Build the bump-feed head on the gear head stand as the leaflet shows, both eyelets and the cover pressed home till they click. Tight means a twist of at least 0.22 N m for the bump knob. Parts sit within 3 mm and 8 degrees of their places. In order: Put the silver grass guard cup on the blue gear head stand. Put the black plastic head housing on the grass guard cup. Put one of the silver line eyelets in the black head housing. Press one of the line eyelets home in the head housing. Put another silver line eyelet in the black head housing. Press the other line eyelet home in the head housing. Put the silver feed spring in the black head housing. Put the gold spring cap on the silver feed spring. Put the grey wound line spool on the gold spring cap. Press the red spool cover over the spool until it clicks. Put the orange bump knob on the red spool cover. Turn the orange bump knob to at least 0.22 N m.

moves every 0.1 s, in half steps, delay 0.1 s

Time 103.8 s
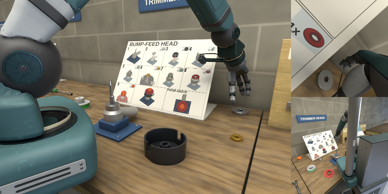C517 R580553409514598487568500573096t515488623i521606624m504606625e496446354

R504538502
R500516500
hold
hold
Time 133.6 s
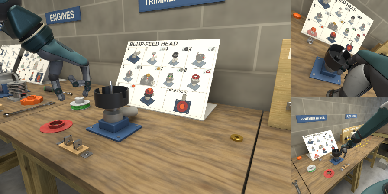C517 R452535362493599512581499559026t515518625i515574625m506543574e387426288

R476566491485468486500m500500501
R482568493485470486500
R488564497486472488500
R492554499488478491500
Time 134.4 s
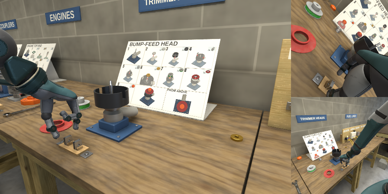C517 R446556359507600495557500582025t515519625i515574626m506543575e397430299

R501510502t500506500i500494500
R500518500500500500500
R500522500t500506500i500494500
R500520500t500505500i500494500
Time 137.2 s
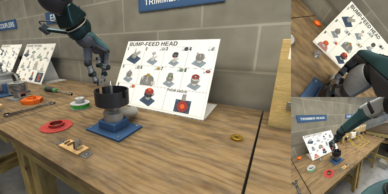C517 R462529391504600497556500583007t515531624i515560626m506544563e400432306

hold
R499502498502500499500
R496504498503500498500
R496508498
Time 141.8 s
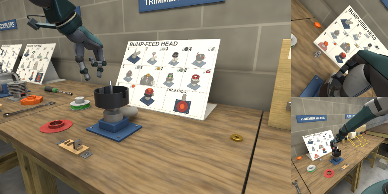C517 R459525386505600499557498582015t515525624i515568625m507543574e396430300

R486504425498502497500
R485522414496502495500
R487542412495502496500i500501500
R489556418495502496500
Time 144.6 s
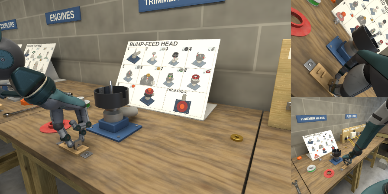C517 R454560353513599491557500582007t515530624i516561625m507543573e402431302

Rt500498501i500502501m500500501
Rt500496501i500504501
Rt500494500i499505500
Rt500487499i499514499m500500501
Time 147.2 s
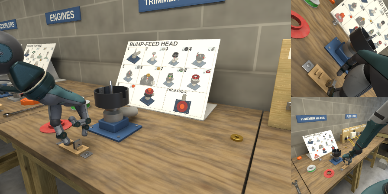C517 R454559353513599491557500582020t515523624i515571625m507543574e401430300

R499512498t500503500i500496500
Ri500496500
R500500500t500503500i500496500
Rt500503500i500496500
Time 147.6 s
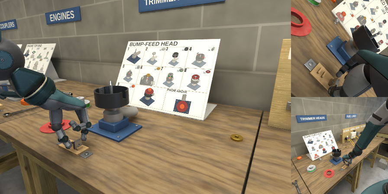C517 R454561353513599491557500582015t515526624i515567625m507543574e403431302

Rt500503500i500496500
Rt500498500i500495500
Ri500495500
Ri500495500
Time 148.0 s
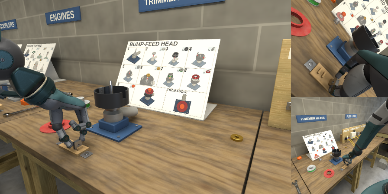C517 R454560353513599491557500582011t515527624i515562625m507543574e402431302

Ri501495500
Ri501495500
Ri501495500
Rt500504500i500497499
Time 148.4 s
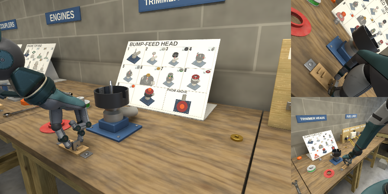C517 R454560353513599491557500582011t515524624i516557626m507543574e402431302

Rt501510498i501493497m500500498
Rt501515497i502489495m500500497
Rm500500497
Rt501514497i502488496m500500497
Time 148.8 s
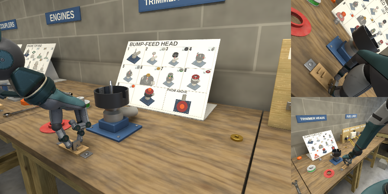C517 R454560353513599491557500582009t515526624i516556625m507543572e402431302

R500496500m500500497
R500480500m500500497
R501456502i502487495m500500497
R506430505
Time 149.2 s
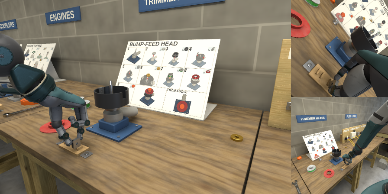C517 R454559353513599491557500582008t515527624i516557626m507543569e401431301

R513412510m500500497
R523406518
R534408529m500500497
R546418541
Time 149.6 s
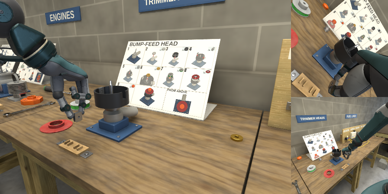C517 R457540356513599491557500582008t515527624i517556625m507543565e392427291

R556430548
R564446555500502500500m500501499
R570460560
R571480561
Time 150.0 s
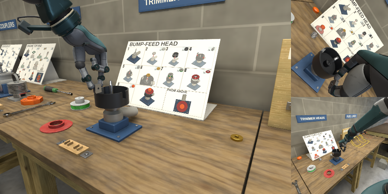C517 R469526367513599491557500582008t515527624i517556625m507544564e393428293

R568500557
R549518541
R529528526
R513522510
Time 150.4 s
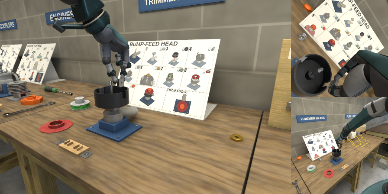C517 R481526376512599490558501582009t515527624i517556625m507544563e404432302

hold
hold
hold
hold
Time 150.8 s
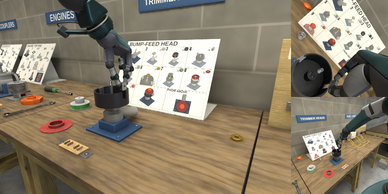C517 R482529378513599491557500582009t515527624i517556625m507544563e406433304

R500502500503504500500
R502504499504506502500
R502506499
R500510500
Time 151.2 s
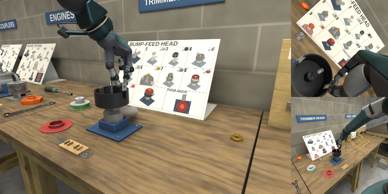C517 R482529378512599492559499581009t515527624i517556625m507544563e406433304

R500512500
R500510500
R500508500t502513497m500501499
R500508500
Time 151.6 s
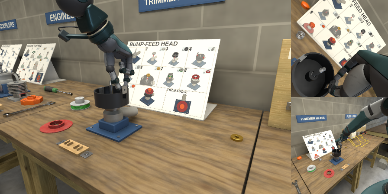C517 R482532378512599492560499580009t515527624i517556625m507544563e407434305

R500506500
hold
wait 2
Rt501507498i501494498
Rt499500500i500499500
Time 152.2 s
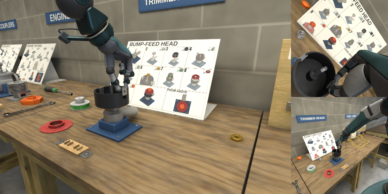C517 R482533378512599492560499580009t516527624i517556625m507545562e407434305

Rt500498500i500502500
Rt500496500i499504500
Rt500495500i499510500m500500502
Ri499510500m500497504
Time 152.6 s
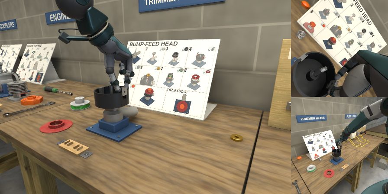C517 R482533378512599492560499580014t515524624i516559626m507545562e407434305

Rt500501500m500498508
Rt500504500i500502500m500499504
R500494500m499500506
R500482500m499500505
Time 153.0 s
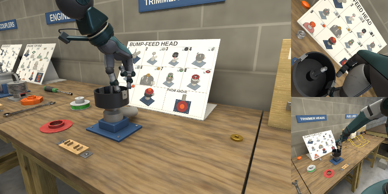C517 R482533378512599492560499580017t515524624i515568626m507543569e407434305

R496478495
R491484484
R487496480500502500500
R487504480
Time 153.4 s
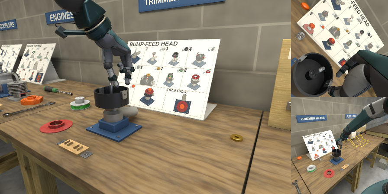C517 R481529376512599492560499580015t515525624i516568626m506543573e405433303

R492512486
R495520494
R499522498
R500520500
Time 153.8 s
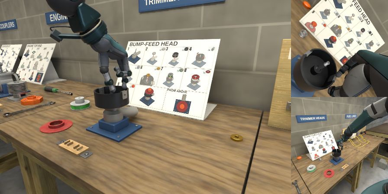C517 R479532374512599492560499580015t515525624i516568626m506543574e404432302

R499518498i499500500
R499522498
R500524497
R500524497i500502500
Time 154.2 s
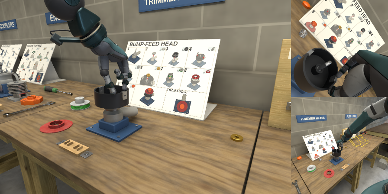C517 R480533374513599494560497580015t515525624i515566625m506543574e405432303

R499512496
R499494496
R500474497i500502501
R502452499
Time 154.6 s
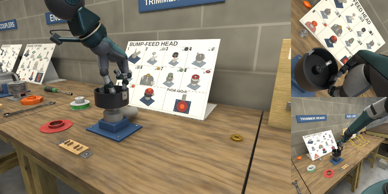C517 R479532374512599493560498580016t515525624i515568625m506543574e404432303

R500454497i500499500
R502476499i500499500
hold
hold
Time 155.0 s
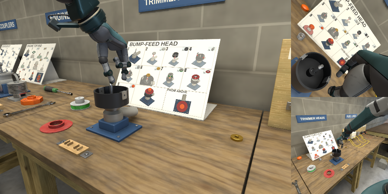C517 R479525374512599492560499580016t515525624i515568625m506543574e402431300

hold
hold
R500500500t499497501i500505501m500500505
Rt499485502i500517502m499505523
Rt500472501i501528501m498527544
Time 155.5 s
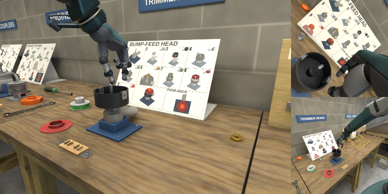C517 R480526374512599492560499580018t515524625i515571626m506543576e402431300

Rt500468498i505527498m498552545
Rt501476496i505521496m499553528
Rt500487497i504511497m500540509
Rm500520500
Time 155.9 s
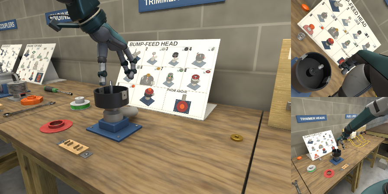C517 R480526374512599492560499580090t515491624i519599626m504593625e402431300

hold
Ri501503499
R498496504t500505501i501495500m500494500
R494482525501498502500t500516501i501488500m500487500
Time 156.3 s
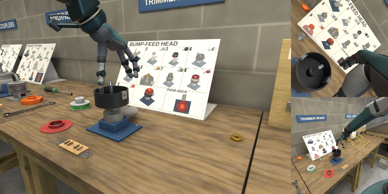C517 R479526374512599492560499580096t515488623i521604625m504606625e402431300

R489470548502496503500i500487500m500487500
R481474577502492503500t500513500i500488500m500488500
R475486596504490505500t500512500i500487500m500488500
R472502606504490505500t500507500i500493500m500488500
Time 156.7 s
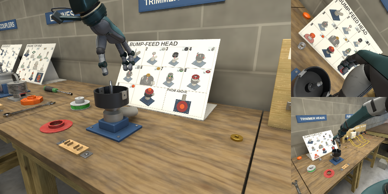C517 R477521385510599494557499582070t515505624i521589625m504591625e402432303

R472514609504490505500t500507500i500495500m500495500
R471526607504490505500t500504500i500497500m500495500
R471536604504492505500m500501500
R473548598504494505500t500502500m500497500
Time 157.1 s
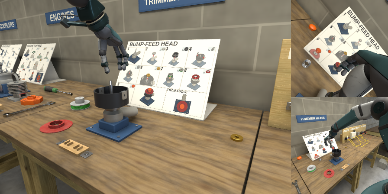C517 R472523404507600496552500585055t515512624i521582625m504582625e407438315

R474560592504494505500t500503500i500498500m500499500
R476572581505496504500t500501500i500499500m500498500
R480584570505498504500t500503500i500497500
R485592554504502505500t500499500i500501500m500499500
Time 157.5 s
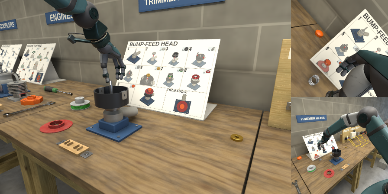C517 R467535423504600498548500587050t515515624i521579625m504580625e411448329

R490594537504502505500i500501500
R494580519502504503500i500501500
R496560508
R498532501503502500500
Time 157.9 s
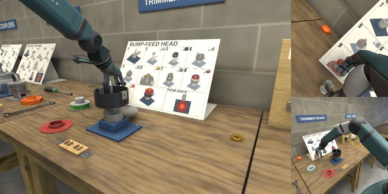C517 R465555432500600499550501587050t515514624i521579625m504579625e414458338

hold
hold
hold
R500510500t500505500i500495500m500495500
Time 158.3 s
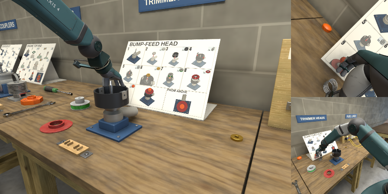C517 R464557432500600500550500586050t515514624i521579625m504579625e415460340

R500520500
R500524500t500505500i500495500m500495500
R500520500t500504500i500495500m500495500
R502512499t500504500i500495500m500495500
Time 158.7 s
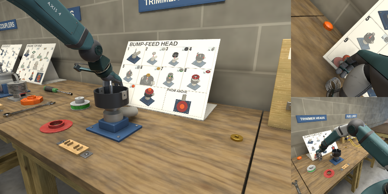C517 R464561432500600500550500586041t515519624i521574625m504574625e415461341

Rt500504500i500495500m500495500
Rt500504500i500495500m500495500
Rt500504500i500495500m500495500
Rt500504500i500495500m500495500
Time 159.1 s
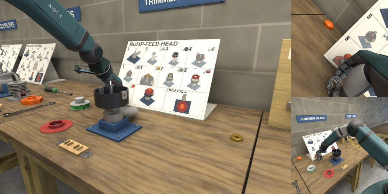C517 R464562432500600500550500586030t515523624i521568625m504568625e416462341

Rt500505500i500495500m500495500
Rt499500500i500495500m499500500
Rt500504499i500498499m500499499
R499496498t500508498i500497499m500498499
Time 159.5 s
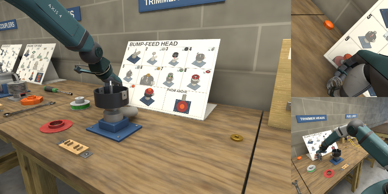C517 R464562432500600500550500586026t515524625i521564626m504565626e416462341

R499476498t501513497i500495498m501497499
R499450496
R502422483500502500500i499493498m500495499
R506406465500504500500
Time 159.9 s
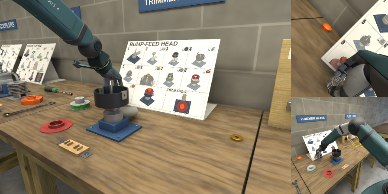C517 R464555431500600500551500586024t515526624i521564625m504566625e415459339

R509404446500506500500
R511412429498508501500
R513422418498510501500
R514430409498512501500
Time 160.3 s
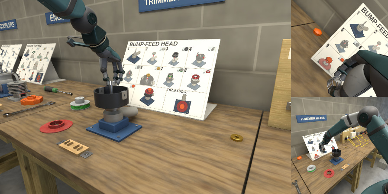C517 R466536419500600500555500584024t515526624i521564625m504565626e411447328

R517438402500512500500
R519448398498514501500
R517458397498514501500
R518468401498514501500
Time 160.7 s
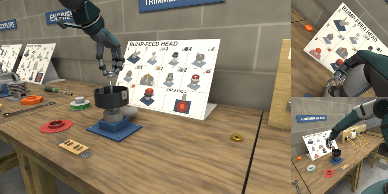C517 R469524400500600501562499578024t515526624i521564625m504565626e405436313

R515484416498512501500
R513498438498510501500
R509504466
hold
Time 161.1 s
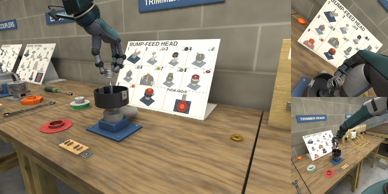C517 R471521385500600501569500573024t515526624i521564625m504565626e400431303

hold
hold
hold
hold
R500502500497498502500
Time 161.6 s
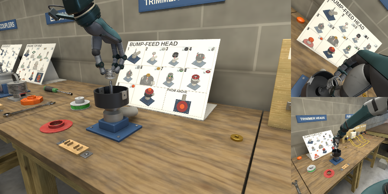C517 R472521384500600500569500573024t515526624i521564625m504565626e400431302

R501506502494498505500
R501516502495498504500
R501528502
R500540500
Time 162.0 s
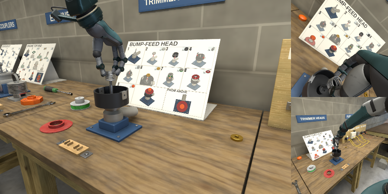C517 R472524384498600497568504573024t515526624i521564625m504565626e402432303

R500544500
R502546499
R500546497
R500544500
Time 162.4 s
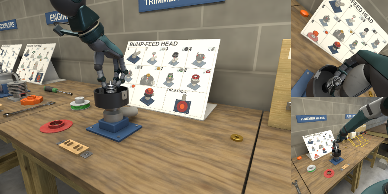C517 R472533384498600497568504573024t515526624i521564625m504565626e404433306

R500538500
R500524500
hold
hold
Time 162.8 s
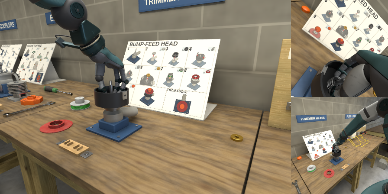C517 R472539384498600497568504573024t515526624i521564625m504565626e407435309

hold
Rt501508499i500495499m500497499
Rt500503500i500498500m500499500
Rt500499500i500501500m500501500
Rt500497500i500504500m500504500
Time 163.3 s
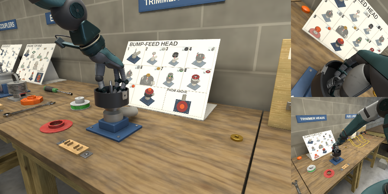C517 R472539384498600497568503573024t515525625i521564625m504565626e407435309

Rt500496500i500504500m500505500
hold
Rt500500499i500502500
R501500502m500505501
